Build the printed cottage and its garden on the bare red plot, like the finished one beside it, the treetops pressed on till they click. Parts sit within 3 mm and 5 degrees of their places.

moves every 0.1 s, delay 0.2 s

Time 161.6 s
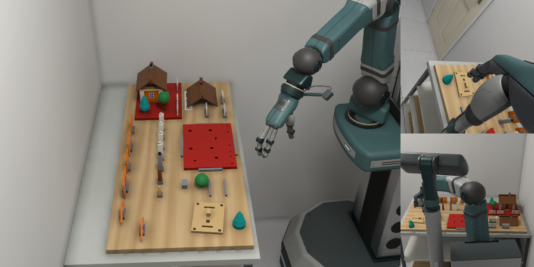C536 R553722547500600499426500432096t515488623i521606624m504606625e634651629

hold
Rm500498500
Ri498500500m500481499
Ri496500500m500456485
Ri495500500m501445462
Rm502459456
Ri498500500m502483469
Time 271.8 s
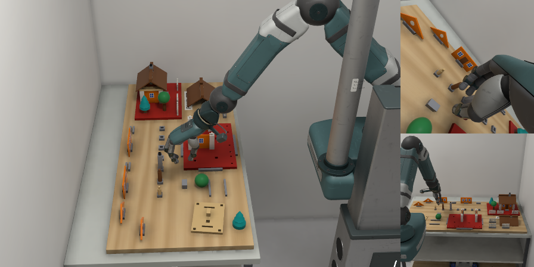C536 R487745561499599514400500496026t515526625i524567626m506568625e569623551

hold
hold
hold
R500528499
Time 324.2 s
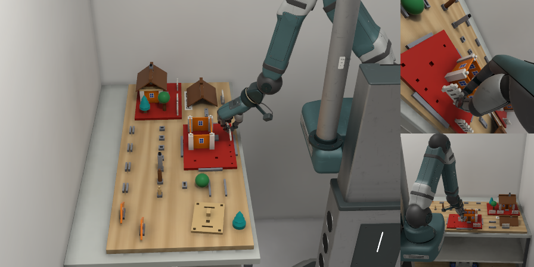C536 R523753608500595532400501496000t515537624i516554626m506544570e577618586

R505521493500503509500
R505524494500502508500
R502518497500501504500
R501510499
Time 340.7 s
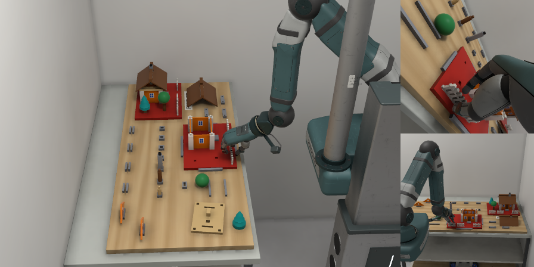C536 R525762591489592538401489497011t515528625i515565626m507544574e567629572

R484490450486500500500
R482497445485500499500
R482499443484501499500
R482500441484501499500
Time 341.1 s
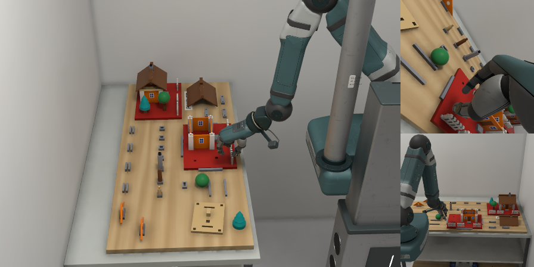C536 R520754575489596525401489499011t515528625i515565626m507544574e574620563

R482500441485502497500
R481500441485502496500
R481500440486503496500
R482502442487503496500
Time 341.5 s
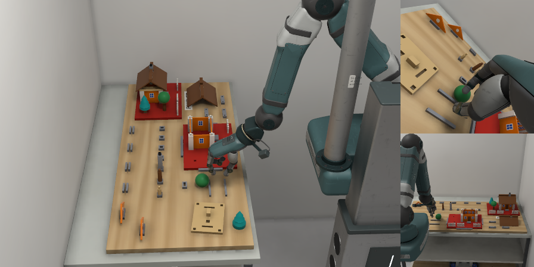C536 R513754552492600504400492503011t515528625i515565626m507544574e572620552

R486514451489503496500
R490526464492502497500
R495522479
R498509491498501500500
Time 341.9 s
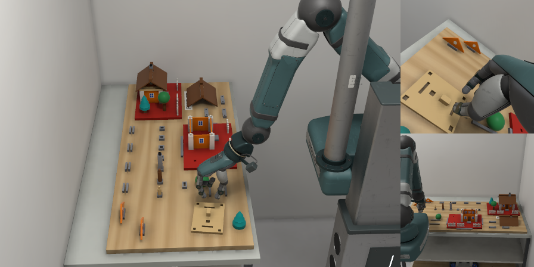C536 R506758531498599487400499508011t515528625i515565626m507544574e569623543

hold
hold
R500511500
R500519500
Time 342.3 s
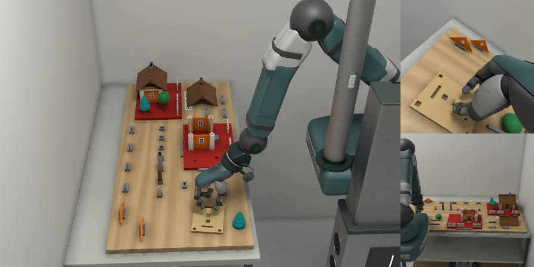C536 R505762527498599484400500509011t515528625i515565626m507544574e564627540

R500516500
hold
R501501500
R501500500
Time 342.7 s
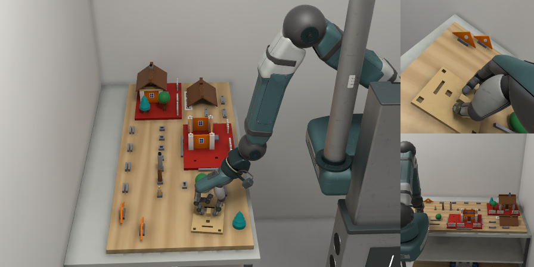C536 R505767527498599484400500509011t515528625i515565626m507544574e561631539

Rt500506500i500495500
hold
Rt500506500i501494500
Rt500505500i501494500
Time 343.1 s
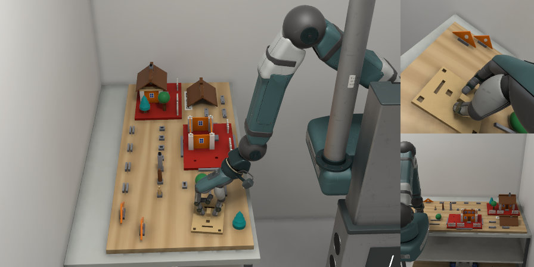C536 R505767527498599484400500509007t515531625i515563626m507544574e560632539

Rt500505500i501494500
Rt500502499i500497499
Rt500504498i500496498m500500499
Rm500500497
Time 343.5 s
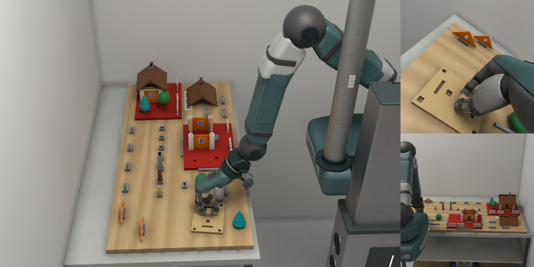C536 R505767527498599484400500509001t515535625i516559626m507544574e561632539

hold
Rm500500497
hold
R499499501
